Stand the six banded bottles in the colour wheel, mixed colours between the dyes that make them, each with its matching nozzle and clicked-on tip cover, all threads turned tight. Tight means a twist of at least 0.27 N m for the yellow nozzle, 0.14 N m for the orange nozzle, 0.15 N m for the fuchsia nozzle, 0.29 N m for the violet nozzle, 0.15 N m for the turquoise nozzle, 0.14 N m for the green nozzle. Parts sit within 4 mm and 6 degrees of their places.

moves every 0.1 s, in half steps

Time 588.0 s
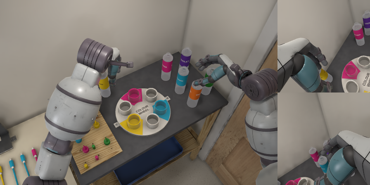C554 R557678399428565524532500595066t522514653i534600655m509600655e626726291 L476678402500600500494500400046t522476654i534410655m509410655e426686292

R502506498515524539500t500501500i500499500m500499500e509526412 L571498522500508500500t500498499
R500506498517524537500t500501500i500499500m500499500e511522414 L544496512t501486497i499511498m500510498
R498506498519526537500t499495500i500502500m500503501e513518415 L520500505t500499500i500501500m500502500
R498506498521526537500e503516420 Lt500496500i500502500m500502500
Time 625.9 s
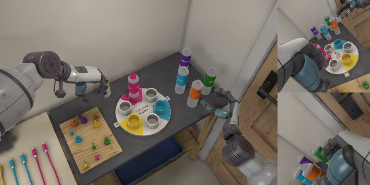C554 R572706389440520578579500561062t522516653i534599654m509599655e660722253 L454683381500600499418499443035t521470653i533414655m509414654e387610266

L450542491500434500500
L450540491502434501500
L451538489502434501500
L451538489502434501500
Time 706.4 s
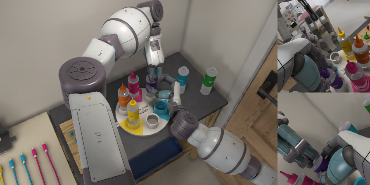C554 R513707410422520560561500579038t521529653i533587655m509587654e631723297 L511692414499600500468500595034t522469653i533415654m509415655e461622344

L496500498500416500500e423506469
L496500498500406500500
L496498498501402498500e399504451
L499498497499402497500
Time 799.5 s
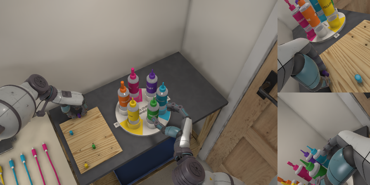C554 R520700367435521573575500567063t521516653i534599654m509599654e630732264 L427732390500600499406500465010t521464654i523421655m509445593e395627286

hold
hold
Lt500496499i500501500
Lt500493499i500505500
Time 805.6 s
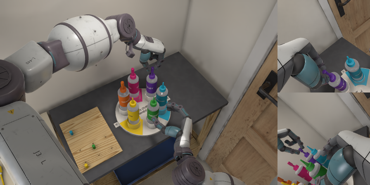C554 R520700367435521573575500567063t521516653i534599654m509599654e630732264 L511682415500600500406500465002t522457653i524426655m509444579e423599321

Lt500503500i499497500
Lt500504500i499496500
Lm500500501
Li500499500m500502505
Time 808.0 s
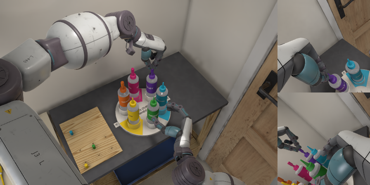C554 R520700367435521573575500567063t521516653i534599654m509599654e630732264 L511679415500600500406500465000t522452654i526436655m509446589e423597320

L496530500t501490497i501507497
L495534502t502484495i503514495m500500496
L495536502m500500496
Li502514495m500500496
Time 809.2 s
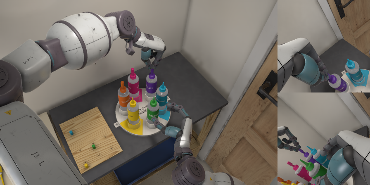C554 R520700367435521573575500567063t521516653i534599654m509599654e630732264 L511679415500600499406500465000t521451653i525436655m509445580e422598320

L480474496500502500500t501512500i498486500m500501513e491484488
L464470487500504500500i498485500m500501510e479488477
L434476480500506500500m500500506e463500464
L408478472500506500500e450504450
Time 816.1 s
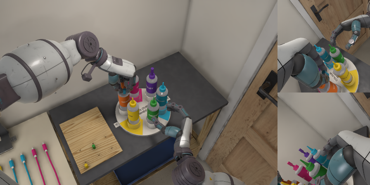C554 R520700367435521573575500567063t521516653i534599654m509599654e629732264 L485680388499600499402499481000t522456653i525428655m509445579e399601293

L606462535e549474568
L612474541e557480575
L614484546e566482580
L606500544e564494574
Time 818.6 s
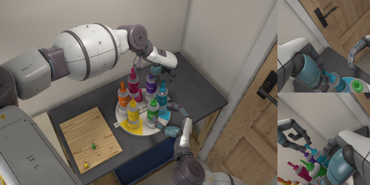C554 R520700367435521573575500567063t521516653i534599654m509599654e630732264 L521683397500600500402500482003t521458653i524426655m509445579e420599318

Lt500505500i499495500m500500502
Lt500504500m500503505
Lt500502500m500501508
Lm500500505
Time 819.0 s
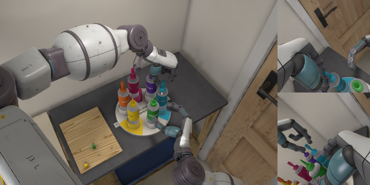C554 R520700367435521573575500567063t521516653i534599654m509599654e630732264 L521683397500600500402500482008t521463653i523421655m509447584e420599318

Lm500500503
Li500501499m500500503
L500490500
L500478500t500498500i500503500m499499506e503484499
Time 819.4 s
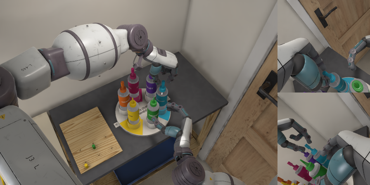C554 R520700367435521573575500567063t521516653i534599654m509599654e630732264 L521682397500600500402500482008t521463653i523422655m509446589e419598318

L500470500t500495500i500504500e502476496
L501472498t500495500e503484499
L501484498t500495500i501505500
Lt500496500i501504500
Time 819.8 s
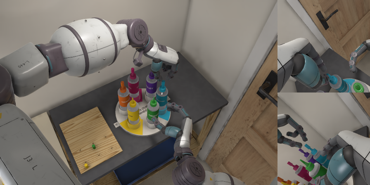C554 R521700367435521573575500567063t521516653i534599654m509599654e630732264 L521677397500600500402500481000t521457653i524427655m508446593e419595317

L499500502t500496500i501504500
Lt500496500i500505500
Lt500495500
Lt500495500i500505500
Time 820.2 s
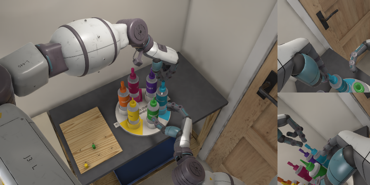C554 R520700367435521573575500567063t521516653i534599654m509599654e630732264 L521677397500600500402500482000t522453653i524432655m508446593e419595317

Lt500497500
L500504500t500496498i501506498m500500499
L498510499t501490496i502512496m501501496
L498516499
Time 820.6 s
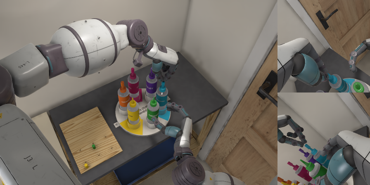C554 R520700367435521573575500567063t521516653i534599654m509599654e630732264 L521678397500600500402500482000t522450653i525435655m509446591e419596317

L498518499t500496499i501504499m500500496
L499520502i501503499m500500496
L497524501t500492498i501507498m500500496
L497530501t501486496i502513496m500500496
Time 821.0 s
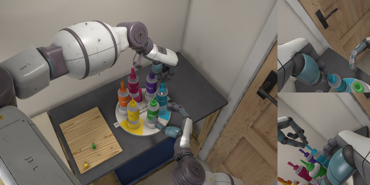C554 R521700367435520573575500567063t521516653i534599654m509599654e630732264 L521680397500600500402500482000t521451653i525436655m509446586e419597317

L495534502t501485495i502514495m500500496e503508504
L495536502m500500496
Lt501488497i501509497m500499497
Lt502484495i502513495m500499497
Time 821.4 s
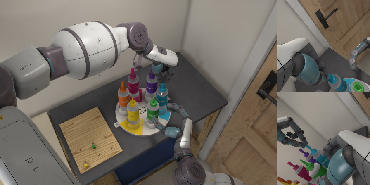C554 R521700366435521573575500567063t521516653i534599654m509599654e630732264 L522680397501600500402501482000t521451653i525437655m509445581e420597317

Lm500499498
Lt501491497i501507498m500499499
L495534502t502485495i502512495
L495524502
L495510502i502512496
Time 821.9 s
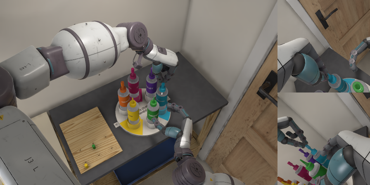C554 R521700366435521573575500567063t521516653i534599654m509599654e630732264 L521680397501600500402501482000t521450653i525436655m509444580e420597317

L495494502t501492497i501506498m500501503
L494480499499498502500t501504499i499494500m500500507
L483474486500492500500t501512500i498485501m500500507e483474477
L469474469500488500500t501512500i498482501m500500508e468470459
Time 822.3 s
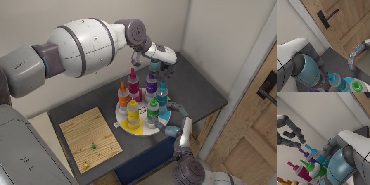C554 R520700367435521573574500567063t521516653i534599654m509599654e630732264 L519676396500600499402500478001t521457653i524427655m509445587e418595315

L445480447500488500500i499489500m500500506e450476438
L426484434500490500500t500504500m500501505e435484419
L411492426500490500500m500500502e426494402
L407510419498490499500m500501501e430506400
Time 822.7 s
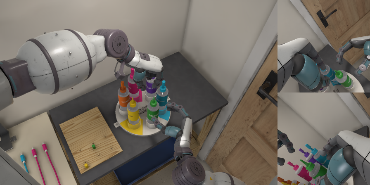C554 R520700367435521573574500567063t521516653i534599654m509599654e630732264 L504674382500600500404500471010t522463653i523420655m509445592e406591300

L409522420498488499500
L413534425497486501500
L417556427497484501500e448528403
L418564432499482502500
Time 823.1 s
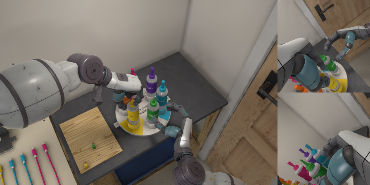C554 R520700367435520573574500567063t521516653i534599654m509599654e630732264 L486682367500600500408500461010t522463653i523420655m509446593e393596278

L419568435499482502500e454552397
L419572435497482501500e461564401
L417568439500480500500
L418562441500480500500e475556395
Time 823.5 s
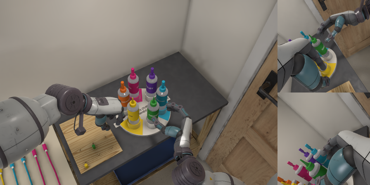C554 R520700367435521573574500567063t521516653i534599654m509599654e630733264 L469696354500600500414500449010t522463653i523420655m509446593e385606257

L418562441500482500500
L415564439499482502500
L413566438499484502500
L414564441499486502500
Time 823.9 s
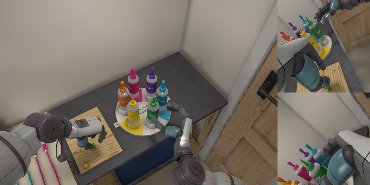C554 R520700367435521573574500567063t521516653i534599654m509599654e630732264 L452708342500600499421500439010t522463653i523420655m509446593e382615236

L423560444500488500500
L435552453500492500500
L453536465
L469522478499498502500
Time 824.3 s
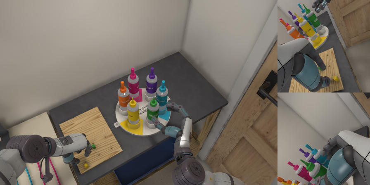C554 R520700367435521573574500567063t521516653i534599654m509599654e630732264 L440718333501600500424500435010t522463653i523420655m509446593e382619222

L485512490
hold
hold
hold
L504508500
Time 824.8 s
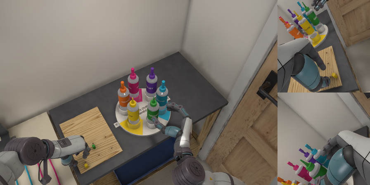C554 R520700367435521573575500567063t521516653i534599654m509599654e630732264 L438719333500600499424500435010t522463653i523420655m509446593e382619220

L508520498
L514534496
L514544496
L511546497
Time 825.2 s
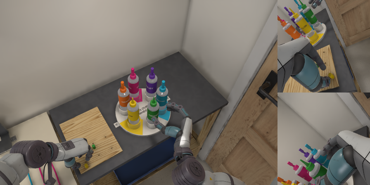C554 R520700367435521573575500567063t521516653i534599654m509599654e630732264 L441725332500600499424500435010t522463653i523420655m509446593e382619224

L505540498
L503532499
L501524498
L501514498
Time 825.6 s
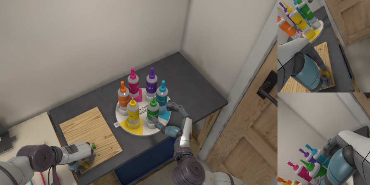C554 R520700367435521573575500567063t521516653i534599654m509599654e630732264 L442732332500600499424500435010t522463653i523420655m509446593e382620227

hold
hold
Lt500499500i500503500
Lt500496500i501506500
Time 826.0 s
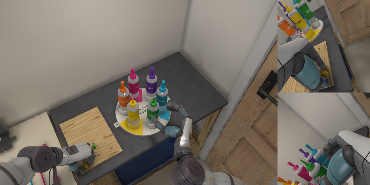C554 R520700367435521573575500567063t521516653i534599654m509599654e630732264 L442732332500600499424500435009t522463653i524422655m509446593e382620228

hold
Lt500496500i501506500
Lt499496500i500506500
Li500506500
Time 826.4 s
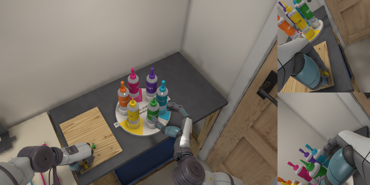C554 R520700367435521573575500567063t521516653i534599654m509599654e630732264 L442732332500600499424500435002t521459653i524428656m509446593e382620228

Lt500499500i500503499
Lt501495498i501507497m500500498
Lt502490497i502510496m500501496
Lt502488496i502511496
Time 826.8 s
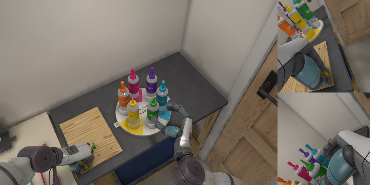C554 R520700367435521573575500567063t521516653i534599654m509599654e630732264 L442732332500600499424500435000t521459653i524430655m509446590e382620228

Lm500500496
Lt501488497m500500496
Lt501489497i502511496m500500496
Lm500500496
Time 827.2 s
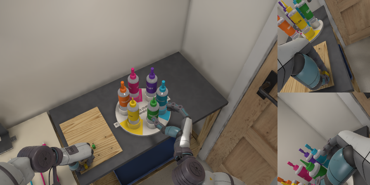C554 R520700367435521573575500567063t521516653i534599654m509599654e630732264 L442732332500600499424500435000t521458653i525430655m509447585e382620228

hold
Lm500500496
L500494500
L500484500
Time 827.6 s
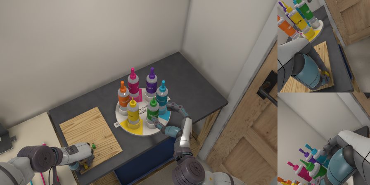C554 R520700367435521573575500567063t521516653i534599654m509599654e630732264 L442732332500600499424500435000t521458653i525430655m509446581e382620227

L501462503t502489497m500499498
L503438504
L510414510
L519400520m500499499
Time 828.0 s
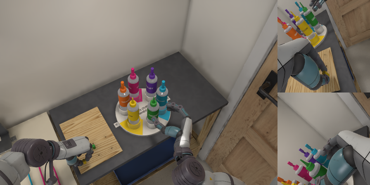C554 R520700367435521573574500567063t521516653i534599654m509599654e630732264 L443718333500600500424500435000t522458653i525430655m509445579e382619222

L531394535
L540400547
L551408557
L558418564
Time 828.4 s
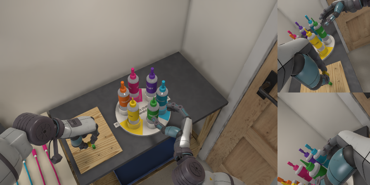C554 R520700367435521573575500567063t521516653i534599654m509599654e630732264 L452698343500600499424500435000t522458653i525430655m509445579e382617227

L563422569
L563426571e505470594
L567432573e510466599
L570438577e513462601
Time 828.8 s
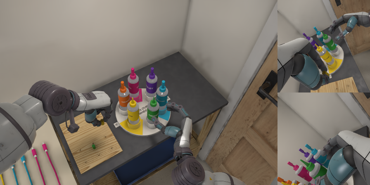C554 R520700367435521573575500567063t521516653i534599654m509599654e630732264 L465683357500600499424499435000t522458653i525430655m509445579e382611246

L572452581e519468606
L574464586e527470613
L573478583e532474609
L564492574e535482599
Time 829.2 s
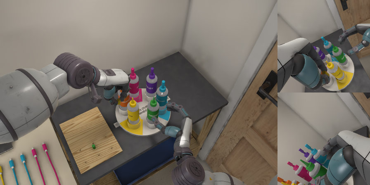C554 R520700367435521573575500567063t521516653i534599654m509599654e629732264 L478677372500600499424499435000t522458653i525430655m509445579e388605268

L550502559e529490575
L532506538e520496547
L517502519
L506502506
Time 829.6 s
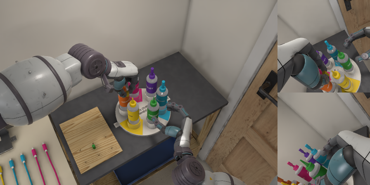C554 R520700367435521573575500567063t521516653i534599654m509599654e630732264 L486677381500600499424499435000t522458653i525430655m509445579e392603280

hold
L500500500
hold
hold
L508502498
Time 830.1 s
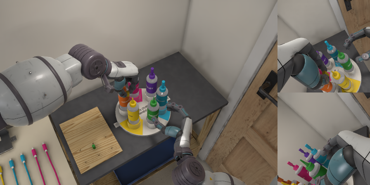C554 R520700367435521573575500567063t521516653i534599654m509599654e630732264 L486677381500600500424500435000t522458653i525430655m509445579e392604280

L519504494
L524508493
L521512495
L511516497
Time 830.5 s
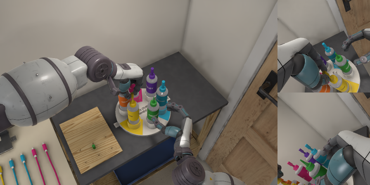C554 R521700367435521573575500567063t521516653i534599654m509599654e630732264 L490679380500600500424500435000t522458653i525430655m509445579e393604282

L504520497
L498520499t503488497i501510497
L498518499t502491498i501508498
L499510502t500497499i500503499
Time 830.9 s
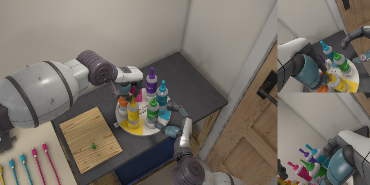C554 R520700367435521573575500567063t521516653i534599654m509599654e630732264 L490683380500600500424500435000t522457653i524429655m509445579e393605283

Lt499501500i500501500
Lt499501500i500500499
Lt500501500
Lt500501500i500499500
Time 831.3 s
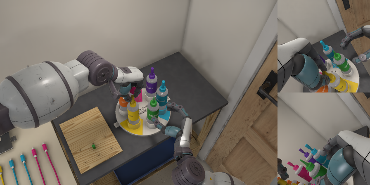C554 R520700367435521573575500567063t521516653i534599654m509599654e630732264 L490683380500600500424500435003t522460653i524428655m509445579e393606283

Lt500503500i500497500
Lt500504500i500496500
Lt500503500i500496500m500500502
Lt500501500i499496500
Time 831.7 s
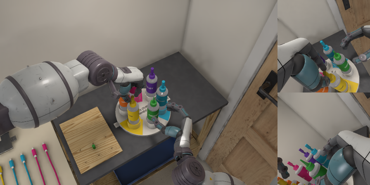C554 R520700367435521573575500567063t521516653i534599654m509599654e630732264 L490683380500600500424500435009t521463653i524424655m509445580e393606283

Lt500499500m500501508
Lm500501505
L500498500m500500509
L500490500e502490501
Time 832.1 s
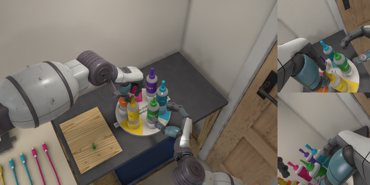C554 R520700367435521573575500567063t521516653i534599654m509599654e630732264 L490683380500600500424500435008t521462653i523422655m509446588e393606283

L500478500t500498500i500501500m500500507e501486498
L501472498t500495500i500505500e498486495
L499474497
L499486497t500496500i501505500
